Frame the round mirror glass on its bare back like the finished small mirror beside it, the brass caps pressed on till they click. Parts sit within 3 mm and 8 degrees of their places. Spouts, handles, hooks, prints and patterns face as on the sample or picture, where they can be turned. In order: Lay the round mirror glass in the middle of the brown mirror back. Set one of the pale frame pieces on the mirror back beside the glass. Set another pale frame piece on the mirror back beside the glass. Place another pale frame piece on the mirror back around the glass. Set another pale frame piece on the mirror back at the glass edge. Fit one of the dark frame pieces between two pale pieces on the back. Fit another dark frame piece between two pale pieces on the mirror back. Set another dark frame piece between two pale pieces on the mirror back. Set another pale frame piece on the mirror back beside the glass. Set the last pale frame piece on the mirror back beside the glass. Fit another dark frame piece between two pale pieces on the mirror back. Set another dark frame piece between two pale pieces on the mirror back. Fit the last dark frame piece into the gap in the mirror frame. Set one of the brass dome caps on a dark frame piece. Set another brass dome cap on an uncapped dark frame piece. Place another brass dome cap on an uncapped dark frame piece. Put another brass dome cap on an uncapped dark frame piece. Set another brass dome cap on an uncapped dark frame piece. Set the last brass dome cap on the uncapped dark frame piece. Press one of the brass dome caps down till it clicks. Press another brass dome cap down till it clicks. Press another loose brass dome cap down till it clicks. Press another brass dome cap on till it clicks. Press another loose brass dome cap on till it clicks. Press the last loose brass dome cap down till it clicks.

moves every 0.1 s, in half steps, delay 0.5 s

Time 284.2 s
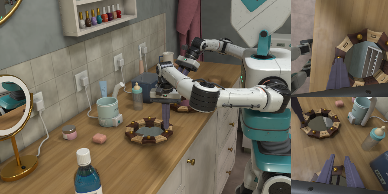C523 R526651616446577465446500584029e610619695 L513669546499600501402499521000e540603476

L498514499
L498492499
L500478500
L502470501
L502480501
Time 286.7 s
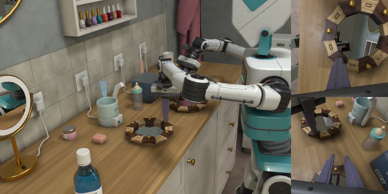C523 R527651616446576465446499584029e610619695 L514671568498600501402498521000e535603496

L463470524
L439480540
L423494551
L433508543
L453516529
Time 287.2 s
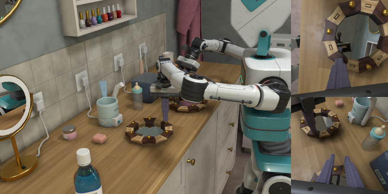C523 R526651616446577465446500584029e610619695 L512669569500600500402500521000e535603497

L474510514
L490504505
hold
hold
L500512500
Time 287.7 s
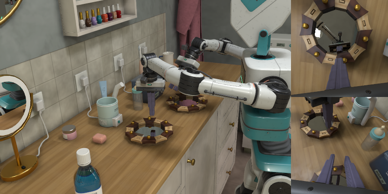C523 R526651616446577465446500584029e610619695 L496668580501600500402501521000e535605515

L500524500
L500536500
L500544500
L501548498
hold
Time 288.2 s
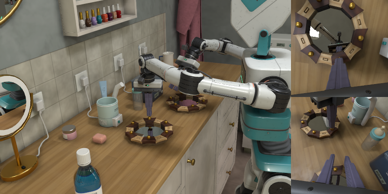C523 R526651616446577465446500584029e610619695 L495669580500600500402500521000e535606516

hold
hold
hold
L499542497
L499518497
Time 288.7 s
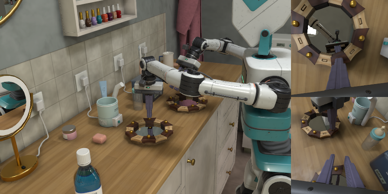C523 R527651616446576465446499584029e610619695 L495671580498600501402498520000e535607516

L498494496
L492480495499498497500
L482470491503494499500
L462480478506484499500
L439494466510476499500
L428500461510474499500
L429500462510474499500
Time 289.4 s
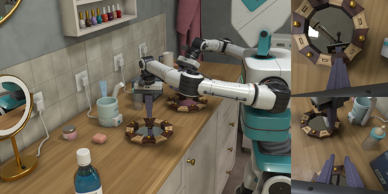C523 R526651616446577465446500584029e610619695 L495671580500600500402499521000e535606516

L451506476507480500500
L473516487504490500500
L487522494502496501500
L494526498
L499536502
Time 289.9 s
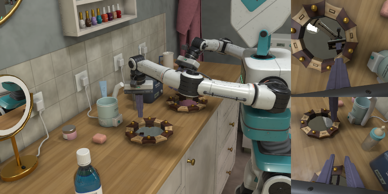C523 R526651616446577465446500584029e610619695 L482667573500600506400500505000e535606515

L501544503
L501548503
hold
hold
hold
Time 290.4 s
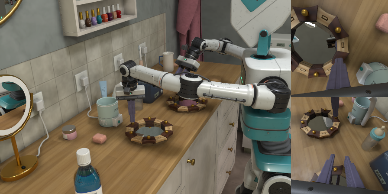C523 R526651616446577465446500584029e610619695 L475671569500599511400500495000e534610516

hold
L504542500
L503520499
L503496495
L499482478
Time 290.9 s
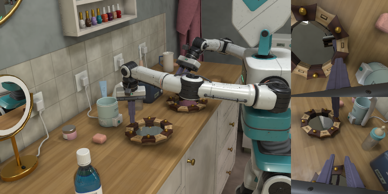C523 R527651616446576465446499584029e610619695 L475671570498599512400498494000e534610516

L498472454
L498476425
L496492410
L496508420
L499516442e504500448
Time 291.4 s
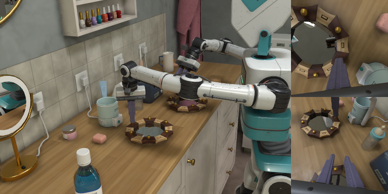C523 R526651616446577465446500584029e610619695 L475671569499599511400500494000e534610516

L499522471
L500526493
L501536503
L501544503
L501548503
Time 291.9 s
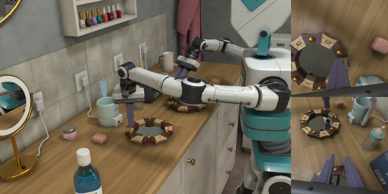C523 R526651616446577465446500584029e610619695 L474667551499599511400500495000e534608498

hold
hold
hold
hold
L500520500
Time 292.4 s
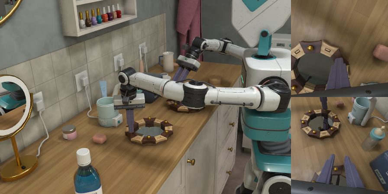C523 R527650616446576465446499584029e610619695 L474671547498599511400498494000e534609494

L504496498
L517482487
L538470474
L563476460
L578492452
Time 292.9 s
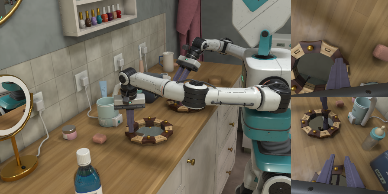C523 R527651616446576465446499584029e610619695 L474671547498599511400498494000e534609494

L568508456
L548516469
L526522486
L508528495
L500538500
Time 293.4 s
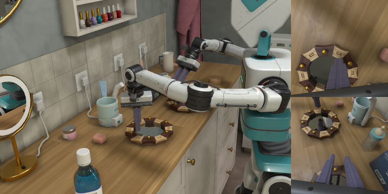C523 R526651616446577465446500584029e610619695 L484667540499599510400499495000e537606483

L499544502
L499548502
hold
hold
hold
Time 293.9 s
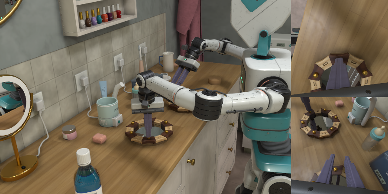C523 R526651616446577465446500584029e610619695 L493671535499599511400500495000e542608470

hold
L499542502
L500520500
L503496499
L518480509e504484498
L541470521e506480494
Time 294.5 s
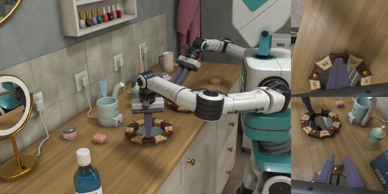C523 R527651616446576465446499584029e610619695 L493671535498599511400499494000e542609470

L567478533e507482493
L580494541e505486496
L569508537
L551516528
L526522514
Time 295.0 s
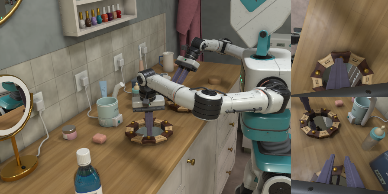C523 R526651616446577465446500584029e610619695 L496668536500599510400500495000e542607470

L510526504
L502536501
L498542503
L498546503
hold
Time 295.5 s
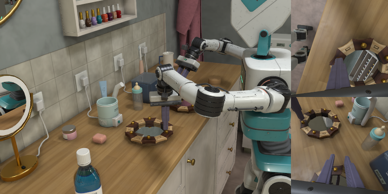C523 R526651616446577465446500584029e610619695 L513669545499599510400500495000e543604469

L499546502
hold
hold
L499542502
L497518501
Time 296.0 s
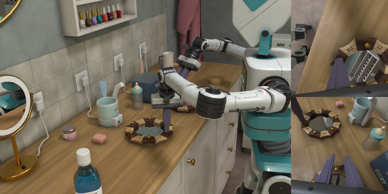C523 R527651616446576465446499584029e610619695 L513671545498599511400498494000e543606469

L498494499
L498480499
L500470500
L502480501
hold
hold
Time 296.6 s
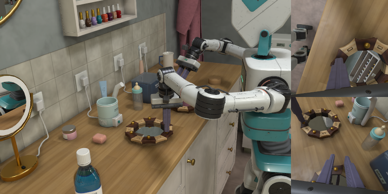C523 R526651616446577465446500584029e610619695 L513671545500599510400500495000e542606469

hold
L500504500494500501500
L500506500488500500500
L500508500487500499500
L500510500487500499500
